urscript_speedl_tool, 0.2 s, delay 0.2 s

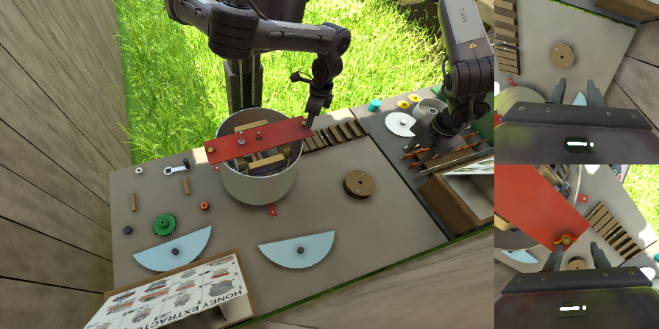R 217 657 597, 0 100 0, 40 0 91, 52. L 494 621 414, 0 100 0, 46 0 -89, 39. Base. Camera 945, -1 85 53, 100 1 0

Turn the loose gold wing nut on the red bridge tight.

speedl(in_tool([0.074, 0.064, 0.002, 0.00, 0.00, 0.00]), a=5) # right
rq_move(136) # right
speedl(in_tool([-0.002, 0.000, 0.000, 0.00, 0.00, 0.00]), a=5) # left
rq_move(164) # left
set_base([0.000, 0.000, 0.00])
